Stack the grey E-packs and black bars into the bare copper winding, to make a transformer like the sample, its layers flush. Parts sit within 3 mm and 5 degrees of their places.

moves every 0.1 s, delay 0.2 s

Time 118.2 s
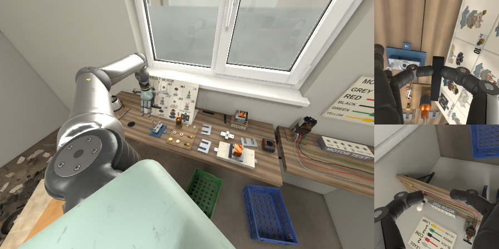C546 R659636234561577521423549541038t500471629i523602629m500527631r477601631e617558145 L439636428500600508525493597010t500516628i523415642m500488630r477417643e420555354 E545546

L529468497505500500500i500504502r500502501e501481499
L541471495506500500500e503483500
L551489493507500499500i500503501m500522484r500503501e506488502
L558505492506500498500e511494505
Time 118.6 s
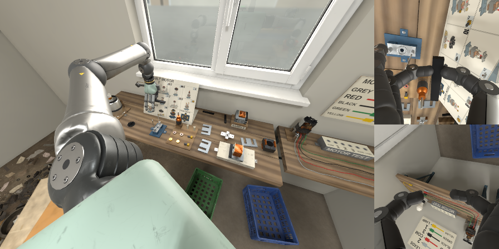C546 R659636234561577521423549541038t500471629i523602629m500527631r477601631e617558145 L449624427499599513525487596010t500516628i523419644m500488630r477418644e419549353 E545546

L559511490504500498500e519495509
L559510488502501497500r500502501
L558507485501501497500
L558506482500500497500
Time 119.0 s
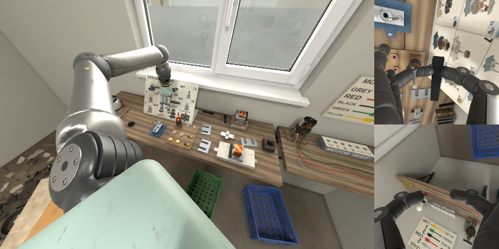C546 R659636234561577521423549541038t500471629i523602629m500527631r477601631e617558145 L474626424501598521525480595010t500516628i523422645m500488630r477421645e424545355 E545546

L557507479499498496500
L555507477499495495500
L554507474499491495500e532496508
L553507473498486494500
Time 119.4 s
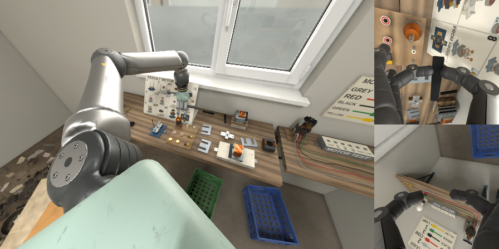C546 R659636234561577521423549541038t500471629i523602629m500527631r477601631e616558145 L499629416505598521521479595010t500516628i523422645m500488630r477423645e435543359 E545546

L552507470497481493500
L549508467497478493500
L547508464496477493500
L545508462496477493500e532503502
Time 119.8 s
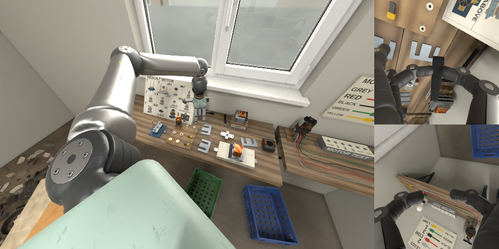C546 R659636234561577521423549541038t500471629i523602629m500527631r477601631e616558145 L520633405508598519501480598010t500516628i523422645m500488630r477423645e449542363 E545546

L543509459496477493500
L541508458495477493500
L540509456495477493500
L537509455495478495500
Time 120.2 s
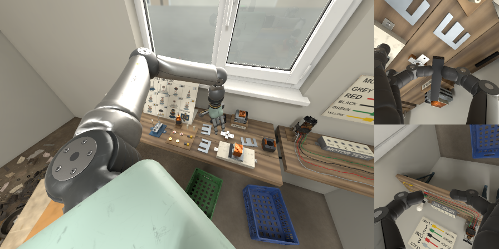C546 R659635234561577521423549541038t500471629i523602629m500527631r477601631e616558145 L543637386512598517461489591010t500516628i523422645m500488630r477423645e463544364 E545546

L536509452494479496500e536508496
L534509450493479496500e539507493
L532509449492478499500
L529509449491478502500
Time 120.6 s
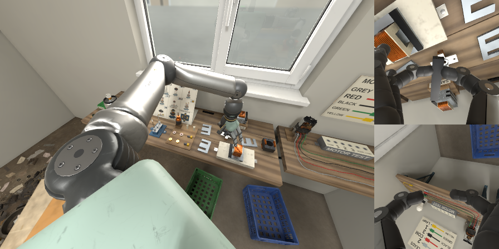C546 R659636233561577521423549541038t500471629i523602629m500527631r477601631e616558145 L560642366514598513433499574010t500516628i523422645m500488630r477423645e478549363 E545546

L529508447491479504500e551501480
L526511449492480506500e554493474
L520516460495484506500e545502475
L513522470496489505500e533513480
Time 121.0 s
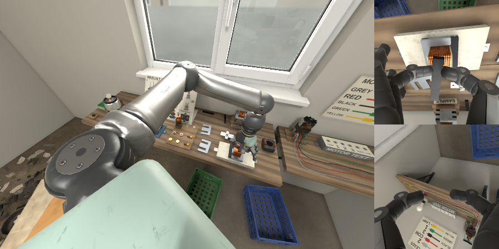C546 R659636234561577521423549541038t500471629i523602629m500527631r477601631e616558145 L573647343507600504413504549010t500516628i523422645m500488630r477423645e498552356 E545546

L505526485497494502500
L500524497499498500500
L498514501
hold
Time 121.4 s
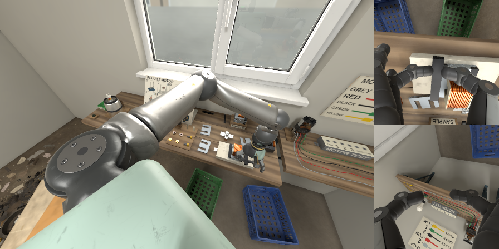C546 R659637234561577521423549541038t500471629i523602629m500527631r477601631e616558146 L578656333500600500407500536010t500516628i523422645m500488630r477423645e511555349 E545546

hold
hold
hold
L498499501
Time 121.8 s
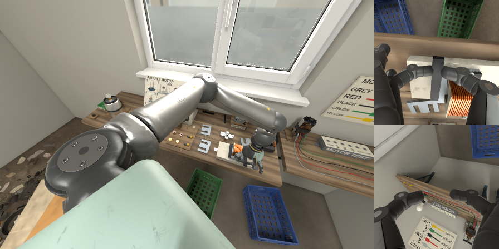C546 R659636234561577521423549541038t500471629i523602629m500527631r477601631e616558145 L578659333500600500406500535010t500516628i523422645m500488630r477423645e512558348 E545546

L497499502
hold
hold
hold
L495503505501500500500
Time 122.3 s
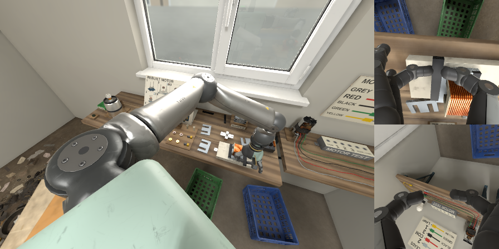C546 R659636234561577521423549541038t500471629i523602629m500527631r477601631e616558145 L578659333500600500406500535010t500516628i523422645m500488630r477423645e512558348 E545546

L493507510502499499500
L493507509502499499500
L496505505
L498503502
L499501500t500490494m500518488
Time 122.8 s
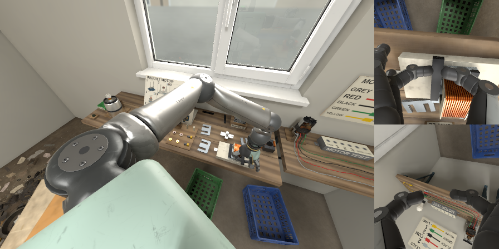C546 R659636234561577521423549541038t500471629i523602629m500527631r477601631e616558145 L576662336501600502406500535010t500516628i523422645m500488630r477423645e510559349 E545546

L499500500t500496499m500507497
Lt500501500m500500501
L498499500m500499500
Lt500501499
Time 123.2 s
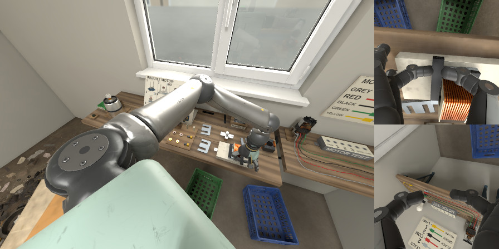C546 R659636234561577521423549541038t500471629i523602629m500527631r477601631e616558145 L576663337501600502406500535010t500516628i523422645m500488630r477423645e510559349 E545546

Lt500501499m500499499
Lt500503499m500497499
Lt500505500m500496499
Lt500504500i500498499m500496500r500498499
Lt500501501i500488494r500487493
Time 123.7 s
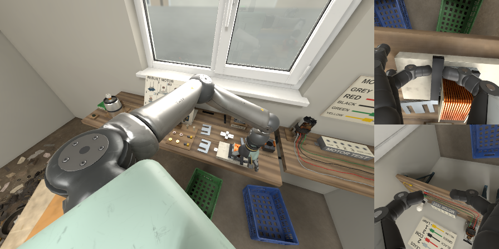C546 R659636234561577521423549541038t500471629i523602629m500527631r477601631e616558145 L576663337501600502406500535015t500518628i523422645m500485630r477423645e510559350 E545546

L499498499i500486492r500483490
L498494494499500500500i500486492r500484490
L497490487498500501500i500487491r500487491
L500493480i500489492r500491493
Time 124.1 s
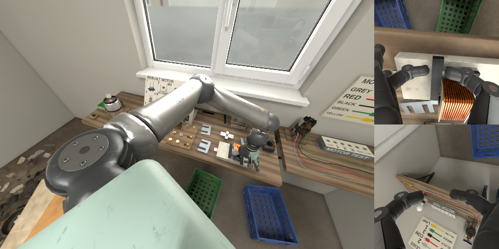C546 R659636234561577521423549541038t500471629i523602629m500527631r477601631e616558145 L576663337501600502406500535022t500521628i523416642m500482630r477416642e510559350 E545546

L505499477499500500500i500492494r500493495
L505506482
L503509490
L503507502i500499499r500499499
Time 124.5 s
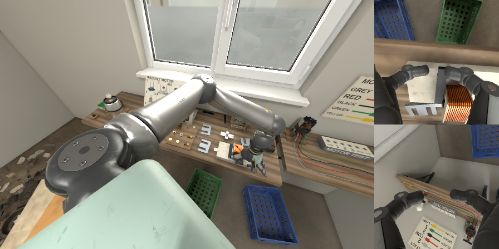C546 R659636234561577521423549541038t500471629i523602629m500527631r477601631e616558145 L577661329500600500406500535022t500521629i523399631m500481630r477400631e512559348 E545546

L503502511i500498498
L503500513
L503499512
L503499510
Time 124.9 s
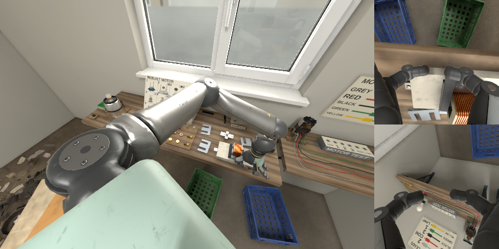C546 R659636234561577521423549541038t500471629i523602629m500527631r477601631e616558145 L579664329500600500406500535022t500521629i523399631m500481630r477398629e514561347 E545546

L502499509
hold
L499499502
hold
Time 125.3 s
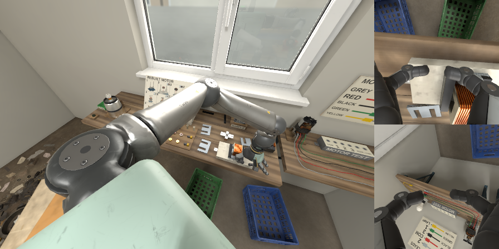C546 R659636234561577521423549541038t500471629i523602629m500527631r477601631e616558145 L580664333500600500406500535022t500521629i523399631m500481630r477397629e514561346 E545546

hold
hold
L498490496t500502500m500498500e501491499
L498480493t500505500m500494500
L496475498502497497500t500508501m500492501
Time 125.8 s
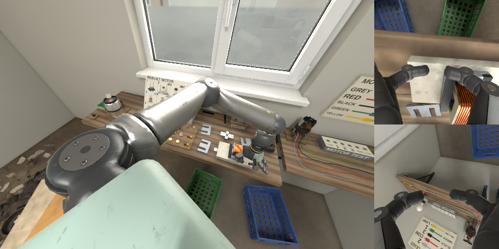C546 R659636234561577521423549541038t500471629i523602629m500527631r477601631e616558145 L580664334500600500406500535022t500521629i523399631m500481630r477397629e514561346 E545546

L492474506503494493500t500507500
L486472517505489487500m500496500
L481472524507485482500
L479476527508482480500
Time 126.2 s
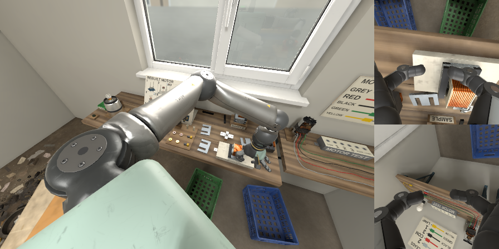C546 R659637234560577521423549541038t500471629i523602629m500527631r477601631e616558146 L579654334505600503405504531034t500526629i523399631m500475631r477397629e509555350 E545546

L479483528508481480500
L478495531507480481500e452506514
L476505535506478482500e454513511
L474511538503476484500e456518508
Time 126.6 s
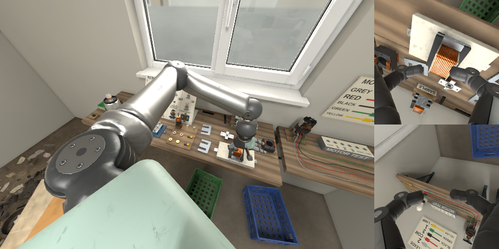C546 R659636234561577521423549541038t500471629i523602629m500527631r477601631e616558145 L572644345531593519405530508038t500529629i523399631m500473630r477397629e487553361 E545546

L471515541500474486500e459517505
L471516542496474490500e467513502
L472515544492474493500e473510500
L473514543489474497500e483508499
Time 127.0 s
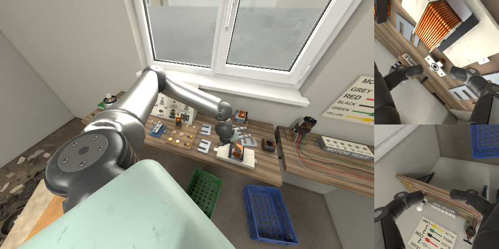C546 R659636234560577521423549541038t500471629i523602629m500527631r477601631e616558145 L563647360542584535416550481038t500529629i523399631m500473630r477397629e467559365 E545546

L474514541487475500500e493504499
L476513540485476503500e502501500
L477514538483478505500e510502500
L480512534481480508500
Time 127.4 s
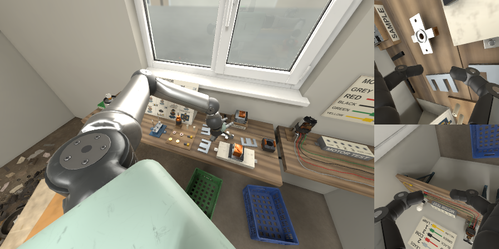C546 R659636234561577521423549541038t500471629i523602629m500527631r477601631e616558145 L551653379534586539435551443038t500529629i523399631m500473630r477397629e458561364 E545546

L483511529480481510500
L485510526481483510500
L486510523483485509500e546504494
L490510516488489506500e541503493
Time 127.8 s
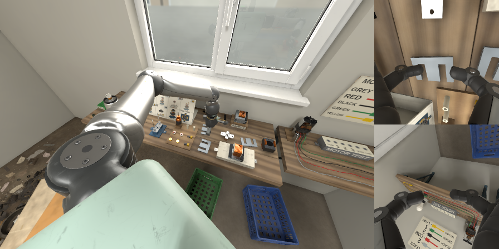C546 R659636234561577521423549541038t500471629i523602629m500527631r477601631e616558145 L541661396512598519458522412038t500529629i523399631m500473630r477397629e466563364 E545546

L495509509494494503500e531505495
L496506504
L498501501500499500500
hold
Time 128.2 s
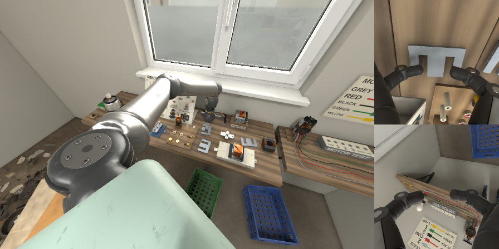C546 R659636233561577521423549541038t500471629i523602629m500527631r477601631e616558145 L536665403501600500473500404038t500529629i523399631m500473630r477397629e481564362 E545546

hold
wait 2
L499500499
hold
L499500499
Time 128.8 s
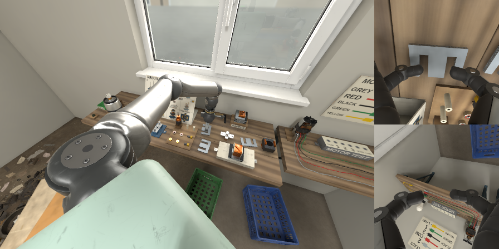C546 R659636233561577521423549541038t500471629i523602629m500527631r477601631e616558145 L536666404500600500473500404038t500529629i523399631m500473630r477397629e482565362 E545546

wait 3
L499502499498500501500
L498505499497500502500
L499508499
L499509500
